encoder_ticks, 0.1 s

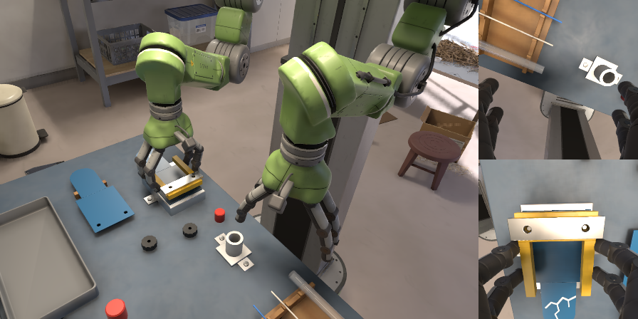R joints -20 -20 30 108 109 161 137, 359 -96 875, 0 0 -100, 99 -15 0, 77, tips 19 -47 146, 18 46 147, -18 45 147, -18 -47 147. L joints 0 -54 85 81 120 147 -136, 360 198 943, 0 0 -100, 23 -97 0, 126, tips 18 74 147, 18 -74 147, -18 -74 147, -18 74 147. Torso joints 750. Base. Camera 705 375 1377, -60 -50 -62, -67 74 5
1821,1824,2384,3273,3288,3876,3610,77,19,-47,146,18,46,147,-18,45,147,-18,-47,147,2050,1436,3019,2967,3419,3723,495,126,18,74,147,18,-74,147,-18,-74,147,-18,74,147,750,0,0,2048

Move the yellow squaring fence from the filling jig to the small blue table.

1822,1785,2471,3238,3242,3925,3563,62,19,-36,146,18,28,145,-18,29,146,-18,-29,145,2050,1436,3019,2968,3419,3723,496,126,18,74,147,18,-74,147,-18,-74,147,-18,74,147,750,0,0,2048
